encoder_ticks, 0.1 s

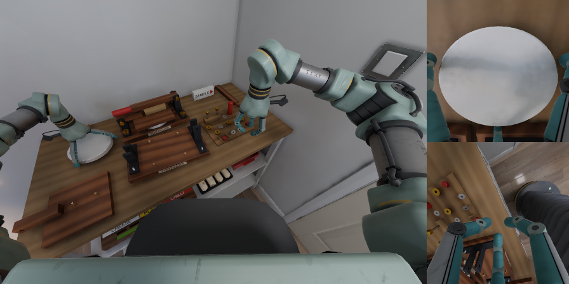R joints 90 33 -77 106 -135 128 54, 483 -139 175, 4 -2 -100, -90 43 -5, 28, tips 0 -22 146, 19 11 147, -19 11 146. L joints 79 59 -89 56 -119 96 28, 524 567 21, 0 0 -100, 50 87 0, 142, tips 0 105 131, 92 -53 132, -92 -53 132. Torso joints 384. Base. Camera 103 1 554, 64 -1 -77, -1 -100 0
3070,2420,1167,3258,510,3502,2657,28,0,-22,146,19,11,147,-19,11,146,2946,2725,1040,2681,693,3135,2361,142,0,105,131,92,-53,132,-92,-53,132,384,0,0,2048

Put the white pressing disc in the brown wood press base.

3070,2420,1167,3258,510,3502,2657,27,0,-22,146,19,11,147,-19,11,146,2946,2725,1040,2681,693,3136,2361,142,0,93,140,82,-47,139,-81,-47,139,384,0,0,2048
